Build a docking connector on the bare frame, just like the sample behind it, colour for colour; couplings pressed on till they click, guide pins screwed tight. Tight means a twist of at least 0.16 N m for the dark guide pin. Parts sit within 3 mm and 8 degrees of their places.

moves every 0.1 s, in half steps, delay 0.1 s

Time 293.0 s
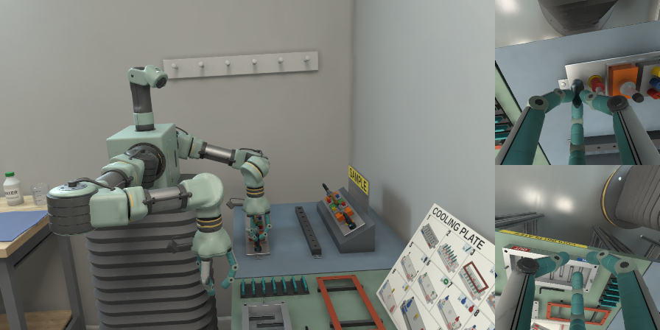C515 R473636466500600500529500596030t500478647i520512647m480512647e409572435 L501653569500600500462500592008t500512646i511493646m490494646e502605639

L499496502500582500500
L499496502500618500500
L499496502498644499500
L499496502498656499500
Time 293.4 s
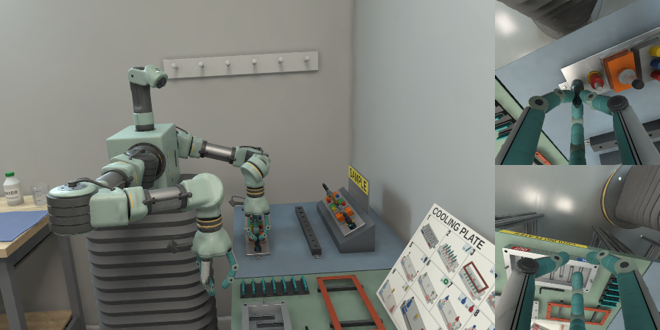C515 R473637466500600500529500596030t500478647i520512647m480512647e409572435 L501653569499600500495500600008t500512647i511493646m490494646e503601639

L499496502498660499500t500486493i484512490m516509490
L499496502498660499500t500485492i482513488m518510488e510448494
L498496503500660500500t500483490i480514485m520512486
L498496503500660500500
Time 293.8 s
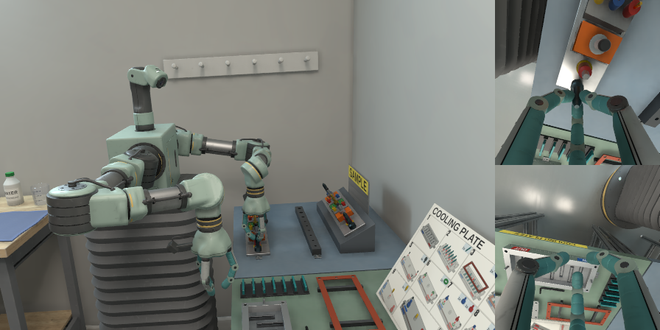C515 R473636466500600500529500596030t500478647i520512647m480512647e409572435 L501653569500600500570500571008t500511646i511493646m490494646e505593640

L498496503498662499500t500484491
L498496503498662499500i481515486
L498496503498662499500
L498496503500662500500
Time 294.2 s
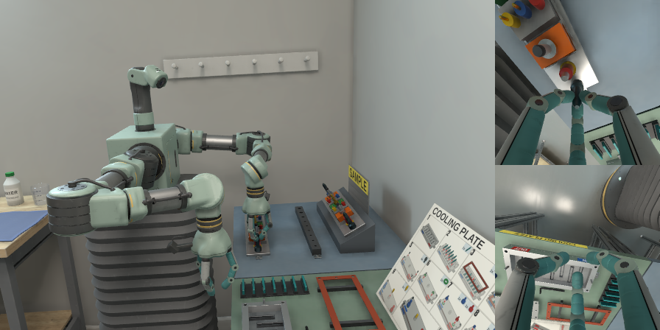C515 R473637466500600500529500596030t500478647i520512647m480512647e409572435 L501653569499600500600500493007t500511646i510493646m490494646e506585639

L498496503500662500500
L501496503500662500500
L501496503498662499500
L501496503498660499500
